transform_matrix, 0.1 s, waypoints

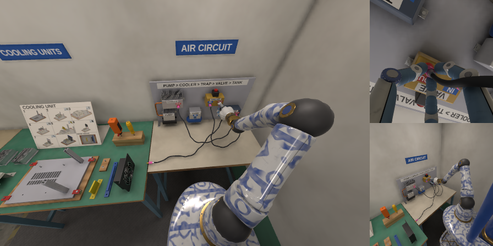R 655 -158 205, 96 3 -28, -3 100 2, 14, tips 0 -15 147, 13 7 147, -13 8 147. Base. Camera 20 143 736, 69 -6 -72, -9 -100 0
matrix: -0.279 -0.028 0.960 0.655 0.008 0.999 0.031 -0.158 -0.960 0.017 -0.279 0.205; gripper: 0.014; thumb: 0.000 -0.015 0.147; index: 0.013 0.007 0.147; middle: -0.013 0.008 0.147
base: 0.000 0.000 0.000

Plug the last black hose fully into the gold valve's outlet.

matrix: -0.281 -0.031 0.959 0.657 0.010 0.999 0.035 -0.158 -0.960 0.019 -0.280 0.205; gripper: 0.000; thumb: 0.000 -0.010 0.145; index: 0.006 0.003 0.144; middle: -0.006 0.004 0.144
